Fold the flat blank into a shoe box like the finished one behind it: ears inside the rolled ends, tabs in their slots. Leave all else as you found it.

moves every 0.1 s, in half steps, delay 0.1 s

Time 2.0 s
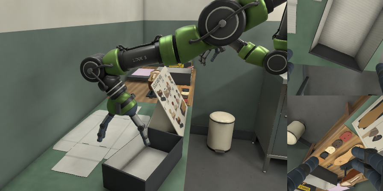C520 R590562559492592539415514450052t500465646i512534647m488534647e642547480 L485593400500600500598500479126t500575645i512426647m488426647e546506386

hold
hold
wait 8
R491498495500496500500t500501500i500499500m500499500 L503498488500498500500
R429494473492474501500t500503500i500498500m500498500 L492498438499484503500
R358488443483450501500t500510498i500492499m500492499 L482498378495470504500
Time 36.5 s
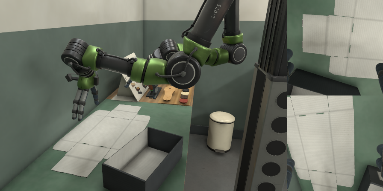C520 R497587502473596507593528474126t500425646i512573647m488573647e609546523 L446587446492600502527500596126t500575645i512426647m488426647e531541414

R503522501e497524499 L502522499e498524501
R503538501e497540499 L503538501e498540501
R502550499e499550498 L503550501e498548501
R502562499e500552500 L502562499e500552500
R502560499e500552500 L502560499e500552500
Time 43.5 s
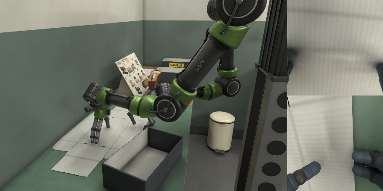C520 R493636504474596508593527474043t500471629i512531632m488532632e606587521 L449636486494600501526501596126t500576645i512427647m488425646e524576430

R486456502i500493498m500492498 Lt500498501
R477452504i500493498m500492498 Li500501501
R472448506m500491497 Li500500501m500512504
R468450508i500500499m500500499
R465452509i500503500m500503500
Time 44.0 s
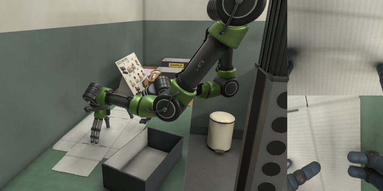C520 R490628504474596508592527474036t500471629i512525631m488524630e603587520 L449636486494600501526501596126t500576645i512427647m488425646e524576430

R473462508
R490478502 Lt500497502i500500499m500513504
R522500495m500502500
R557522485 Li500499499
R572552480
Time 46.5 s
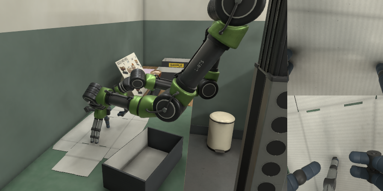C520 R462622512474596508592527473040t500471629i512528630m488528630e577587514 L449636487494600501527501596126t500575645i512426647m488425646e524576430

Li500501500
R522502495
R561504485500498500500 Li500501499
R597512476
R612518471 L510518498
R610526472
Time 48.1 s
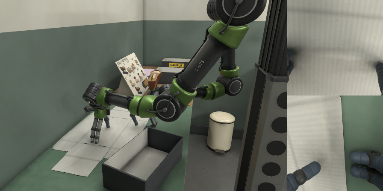C520 R496638503473596508593528475039t500471629i512527630m488528630e609586523 L449636486494600501527501596126t500575646i512426647m488426646e524576430

R474504510m500500501
R474502510i500501501
R481502506
Rm500497501 Lt500495502i500500501m500518505
Ri500496501
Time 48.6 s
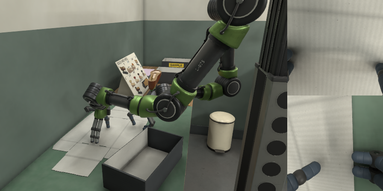C520 R493638504474596507593527475044t500471629i512532630m488532630e606587521 L449636487494600501527501596126t500575646i512426646m488426646e524576430

Ri500495501m500494501
Ri500494500
Ri500493500m500492500
R491502504i500492500
R491498504i500491500m500491500 Lt500495501
R490492502m500491499
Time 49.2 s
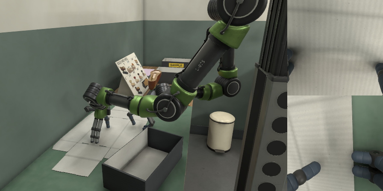C520 R493638505474596507593527475042t500471629i512530632m488530631e606587521 L449636487494600501527501596126t500574646i512426647m488427647e524576430

R490486502i500492499m500491499 Li500501499m500517505
R492478501i500493498
R491472500m500492498 Lt500497502
R489468500i500497498 Li500499500
R487464501i500503500m500492497 Lm500516505
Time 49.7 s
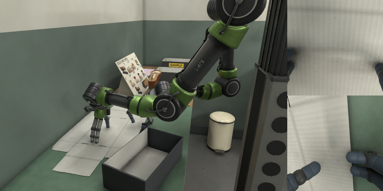C520 R492634505473596507593528475036t500471629i512523630m488526632e606587521 L449636487494600501527501596126t500574646i512426646m488427647e524576430

R484460503500500500500i500505500m500497498
R483456506m500504500
R476454506m500506500 Lt500497501m500515505
R473456508m500505501
R467456509 L509520496t500498501
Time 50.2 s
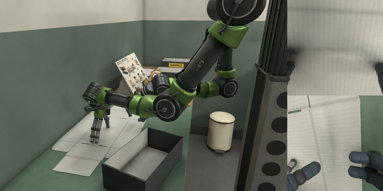C520 R487625506473596507593528475039t500471629i512528630m488527630e601587519 L449636487494600501527501596126t500574646i512426646m488427647e524576430

R471466509
Lm500514504
R494492501 Lt500498501
hold
Lt500498501m500513504
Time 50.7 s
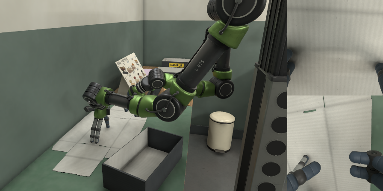C520 R484620507474596507593527475040t500471629i512528630m488528631e597588518 L449636487494600501527501596126t500575646i512426646m488428647e524576430

hold
R514512498 L510518498501502497500m500512504
R541534494500498500500 L507516497498506495500
R560554492 L505514498494508496500
R562560492 L506514499492506497500t500498501m500511504
R546560495500498500500 L508514499491504500500t500498501
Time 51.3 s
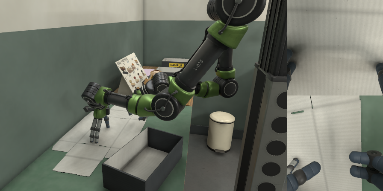C520 R490626506473596507593528476040t500471629i512528630m488528631e603587519 L448636486495600499528502596126t500575645i512426646m488430648e523575430

R526556495 L508518499491500500500m500507502
R513552499500496500500 L510520498491498500500m500505501
R504544498 L510520498491498500500m500502500
R498532501 Lm500501500
R488518503 Lm500499500
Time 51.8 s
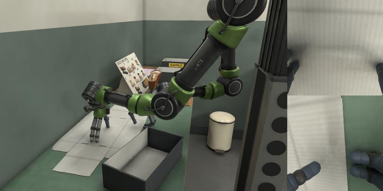C520 R495638505473596507594528478040t500471629i512528630m488528631e609586522 L449636487495600498527503596126t500575646i512426646m488434649e522575431

R481506506 Lm500497499
R475504509i500500501 Lm500496499
R479504507 Lm500496498
R485504505 Lm500495498
R488502503m500497501 Lt500498500m500496498
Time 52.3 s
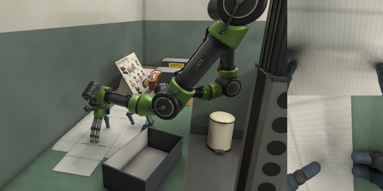C520 R492638506474596507594527478043t500471629i512531630m488531630e606587520 L449636487495600498527503596126t500575646i512426646m488429648e523575431

R491496504i500496501m500496501
R491490504i500495501m500495501
R491484504i500494500m500494500 Lm500499500
R490476502i500493499m500492499
R490466502i500491498m500491498
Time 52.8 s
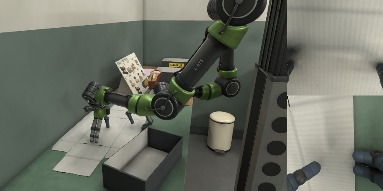C520 R491637506474596507594527478045t500471629i512533632m488533632e606587520 L449636487495600498527503596126t500576645i512426646m488426646e523575431

R486460502m500490498 Lt500497502
R479454503i500490497m500490497
R474452505i500490497m500489497
R468448506499500503500i500489496m500489496
R470454507i500500499m500499499 Lt500496502
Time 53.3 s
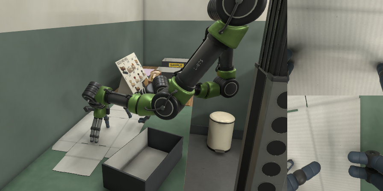C520 R487627507473596507594527478035t500471629i512523630m488523630e602587519 L448636487495600498526503596126t500577645i512426646m488426647e523575431

R467454509i500504501m500504501 L509518496
R473464508m500505501 Lt500495503
R480478505i500503501m500504501 Lt500494503
hold
hold
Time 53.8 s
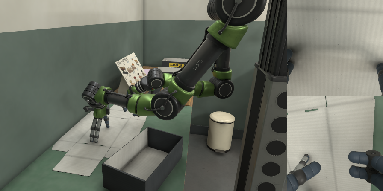C520 R482621508473596506594528478039t500471629i512527630m488527630e597588517 L448636487495600499527503596126t500576645i512426646m488426647e523575431

Ri500501500 Lt500494502
hold
R519512498
R547534492 L506518495493502499500
R568552489 L506518495495502498500
R566560490500498500500 L506518495
R547558492 L506518495494502501500t500494502
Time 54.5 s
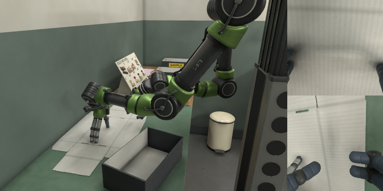C520 R488625507473596507594528478040t500471629i512528630m488528630e603587519 L448636487496600500527501596126t500576645i512426646m488426647e522575431

R524556496 L506516495494500501500
R508552499 Lm500501500
R502542499 L506516495t500494503
R500528500 Li500501501
R497514499 Lt500493503
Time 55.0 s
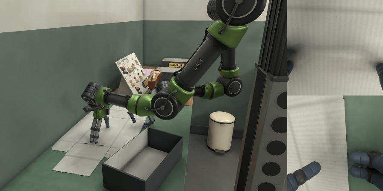C520 R494637506473596506594528479040t500471629i512528630m488528630e609586521 L448636487496600500527501596126t500576645i512425646m488425646e522575431

R494504501 Lm500502501
R488502503
R482502504
R478502505
R482502504i500500501m500500501 Li500502500
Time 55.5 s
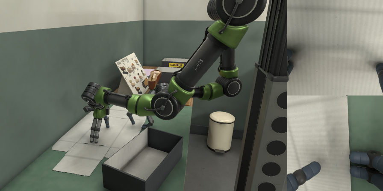C520 R492638507473596506594527479041t500471629i512529630m488529630e606587520 L448636487496600500527501596126t500575645i512425647m488425646e522575431

Lm500502501
Ri500496500m500496500
R490504502i500494500m500494500 Lt500493503
Ri500493500m500493500
Rm500492500 Lm500503501
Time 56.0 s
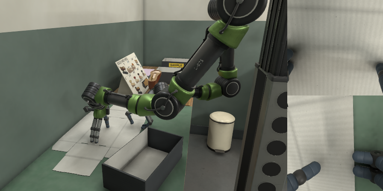C520 R491638507474596506594527479044t500471629i512532631m488532631e605587520 L448636487496600500526501596126t500575645i512427647m488425646e522574431

Ri500492500
R492502501i500491499m500491499 Li500499500
R492500501m500491499
R490498502i500491499m500490499 Lm500502501
R490494502i500491499
R489490500i500490498m500490498
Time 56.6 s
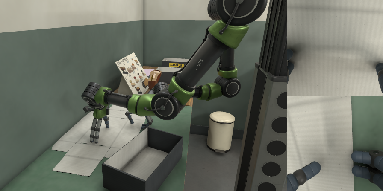C520 R491638507474596506594526479043t500471629i512531632m488531632e605587520 L448636487496600500526501597126t500575646i512426647m488426647e522575431

R487486501m500489497
R487480501i500489497m500488497
R487476501i500488496m500488496
R486474502m500487496
R486478502i500487495
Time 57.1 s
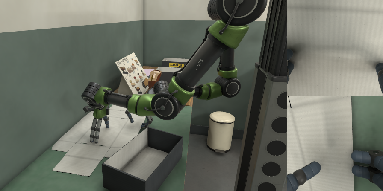C520 R491635507474596506594527479043t500471629i512531632m488531632e605587520 L448636487496600500526501597126t500575646i512426647m488426647e522575431

Rm500487495
Ri500487495m500486495
R486496502
Ri500487496
Rm500486496
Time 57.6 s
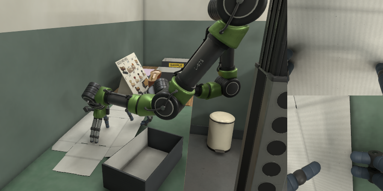C520 R491633507474596506594527479041t500471629i512529631m488529631e605587520 L448636487496600500526501597126t500575646i512426647m488426647e522575431

R482490504i500487496
R477474504
R470460507
R464452508i500486496
R458454508m500486496
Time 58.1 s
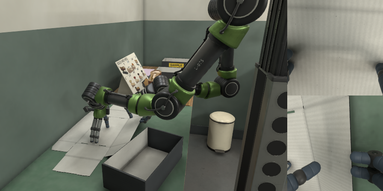C520 R489627507474596506594527479039t500471629i512527629m488528629e603587519 L448636487495600500526501597126t500575646i512426647m488426647e522575431

R450456511
R454468510i500491499m500490499 Lt500494502m500502501
R470484507i500495501m500495501
R505506498i500500503m500499503
R548522489i500504504m500503504
